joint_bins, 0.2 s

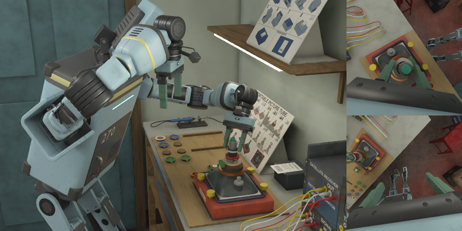R joints 148 37 -84 96 -56 113 -112, 403 -182 526, 0 0 -100, 0 -100 0, 110. L joints 84 40 -52 90 -84 94 -58, 517 179 229, -12 -49 -87, -97 23 1, 51. Torso joints 451. Base. Camera 844 -1352 926, -33 88 -34, 94 34 -2

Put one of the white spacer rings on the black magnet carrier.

128 128 128 128 128 128 128 255 126 128 127 128 127 126 127 95 128 128 128 128
